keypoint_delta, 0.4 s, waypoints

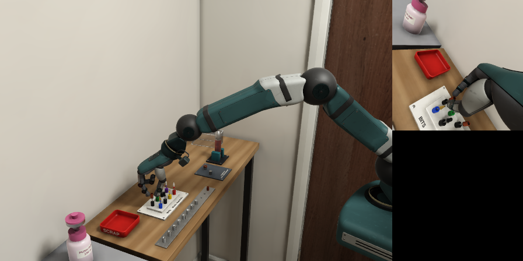R -134 603 959, 0 100 0, -100 0 6, 3, tips 15 34 124, 16 60 125, 6 44 68. Camera 661, 0 39 92, 100 0 0

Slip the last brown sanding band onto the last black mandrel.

R513481507505501498496501500t500498501i500502501m500501503
